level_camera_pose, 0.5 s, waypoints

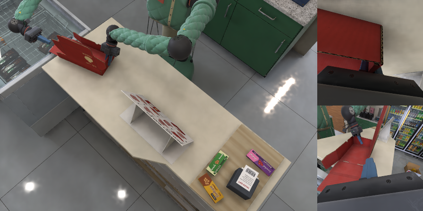R -597 1360 1050, 90 24 -37, -25 -42 -87, 0. L -247 1467 983, -22 85 -48, 90 0 -43, 9. Base. Camera 1499, 5 90 43, 100 -5 0
R351840513590524463475458413000 L438867496478585452590500457009 B500500500

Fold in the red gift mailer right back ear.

R348848514577548459515423437000 L438867496478585452590499457000
